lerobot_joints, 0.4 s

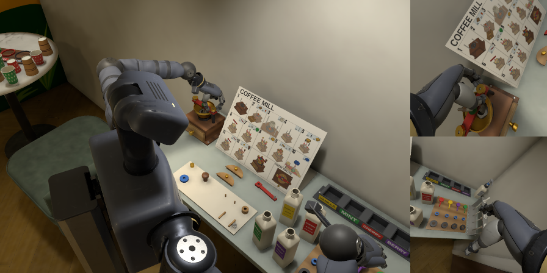R joints 77 85 -60 131 -106 78 -133, 440 -329 1140, 0 0 -100, 100 0 0, 96, tips 15 -12 123, 21 106 124, 4 106 125, -13 107 122, -28 104 102. L joints 73 91 -90 92 103 -38 -22, 478 528 966, -1 0 -100, -97 26 1, 27, tips 15 -26 124, 24 -68 125, 7 -68 125, -10 -42 58, -21 -41 53. Torso joints 757. Base. Camera -23 -544 1939, 28 66 -70, 91 -41 -1
{"right_j1.pos": 77.0, "right_j2.pos": 84.7, "right_j3.pos": -59.5, "right_j4.pos": 131.1, "right_j5.pos": -106.0, "right_j6.pos": 78.3, "right_j7.pos": -133.1, "right_grip.pos": 100, "right_thumb_x.pos": 14.9, "right_thumb_y.pos": -12.0, "right_thumb_z.pos": 123.1, "right_index_x.pos": 21.1, "right_index_y.pos": 105.6, "right_index_z.pos": 124.2, "right_middle_x.pos": 3.9, "right_middle_y.pos": 106.3, "right_middle_z.pos": 125.3, "right_ring_x.pos": -12.5, "right_ring_y.pos": 106.7, "right_ring_z.pos": 121.6, "right_little_x.pos": -28.1, "right_little_y.pos": 104.4, "right_little_z.pos": 102.2, "left_j1.pos": 72.6, "left_j2.pos": 90.6, "left_j3.pos": -89.6, "left_j4.pos": 91.6, "left_j5.pos": 103.5, "left_j6.pos": -38.2, "left_j7.pos": -22.1, "left_grip.pos": 28, "left_thumb_x.pos": 14.9, "left_thumb_y.pos": -26.4, "left_thumb_z.pos": 124.0, "left_index_x.pos": 24.1, "left_index_y.pos": -68.3, "left_index_z.pos": 125.4, "left_middle_x.pos": 6.6, "left_middle_y.pos": -68.0, "left_middle_z.pos": 125.2, "left_ring_x.pos": -9.6, "left_ring_y.pos": -41.8, "left_ring_z.pos": 58.1, "left_little_x.pos": -21.3, "left_little_y.pos": -40.9, "left_little_z.pos": 52.6, "t1.pos": 757.2, "forward.pos": 0.0, "left.pos": 0.0, "turn_left.pos": 0.0}

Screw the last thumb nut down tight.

{"right_j1.pos": 77.0, "right_j2.pos": 84.7, "right_j3.pos": -59.5, "right_j4.pos": 131.1, "right_j5.pos": -106.0, "right_j6.pos": 78.3, "right_j7.pos": -133.1, "right_grip.pos": 100, "right_thumb_x.pos": 14.9, "right_thumb_y.pos": -12.0, "right_thumb_z.pos": 123.1, "right_index_x.pos": 21.1, "right_index_y.pos": 105.6, "right_index_z.pos": 124.3, "right_middle_x.pos": 3.9, "right_middle_y.pos": 106.3, "right_middle_z.pos": 125.3, "right_ring_x.pos": -12.6, "right_ring_y.pos": 106.7, "right_ring_z.pos": 121.6, "right_little_x.pos": -28.1, "right_little_y.pos": 104.3, "right_little_z.pos": 102.2, "left_j1.pos": 70.7, "left_j2.pos": 91.5, "left_j3.pos": -88.0, "left_j4.pos": 102.5, "left_j5.pos": 63.4, "left_j6.pos": -42.0, "left_j7.pos": 40.3, "left_grip.pos": 29, "left_thumb_x.pos": 14.9, "left_thumb_y.pos": -25.9, "left_thumb_z.pos": 124.0, "left_index_x.pos": 24.0, "left_index_y.pos": -68.1, "left_index_z.pos": 125.3, "left_middle_x.pos": 6.6, "left_middle_y.pos": -68.6, "left_middle_z.pos": 125.1, "left_ring_x.pos": -9.6, "left_ring_y.pos": -39.3, "left_ring_z.pos": 62.5, "left_little_x.pos": -21.7, "left_little_y.pos": -40.3, "left_little_z.pos": 57.4, "t1.pos": 757.2, "forward.pos": 0.0, "left.pos": 0.0, "turn_left.pos": 0.0}
